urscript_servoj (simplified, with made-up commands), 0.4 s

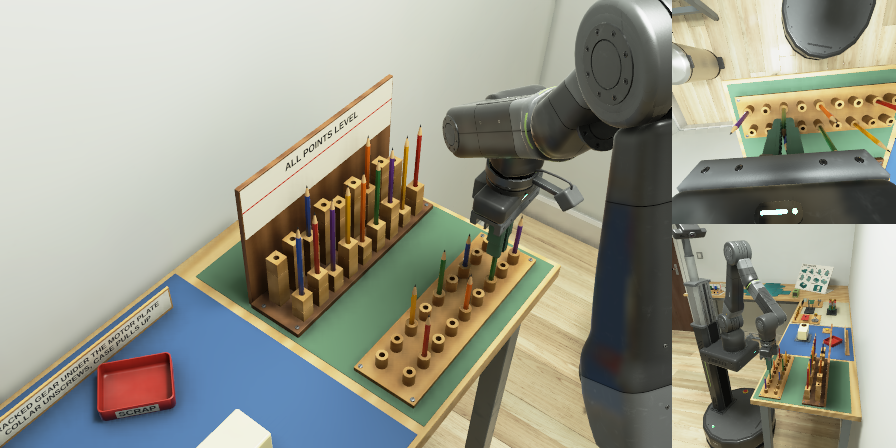R joints 19 30 96 0 54 -33, 446 -205 93, 0 0 -100, -23 97 1, 6. Torso joints 456. Base. Camera -34 456 890, 57 -44 -69, -61 -79 -1
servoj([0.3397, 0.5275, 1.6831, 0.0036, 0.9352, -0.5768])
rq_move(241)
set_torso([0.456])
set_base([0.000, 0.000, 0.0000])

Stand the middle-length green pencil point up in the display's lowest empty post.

servoj([0.3415, 0.4522, 1.6288, 0.0039, 1.0650, -0.5783])
rq_move(255)
